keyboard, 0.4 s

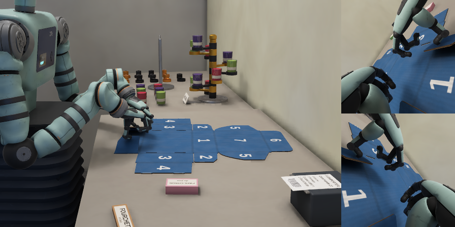R -109 428 1393, 16 98 9, 86 -18 48, 33, tips 13 8 91, 13 70 91, 5 37 63. L -106 428 1501, 14 99 -9, -83 17 53, 33, tips 13 -8 91, 13 -70 91, 5 -37 63. Base. Camera 464, 0 25 97, 100 2 0

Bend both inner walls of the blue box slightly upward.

R> a2 r36 s65 x1 thumb 0 1 0 L> d3 r36 w65 x1 thumb -1 -1 0
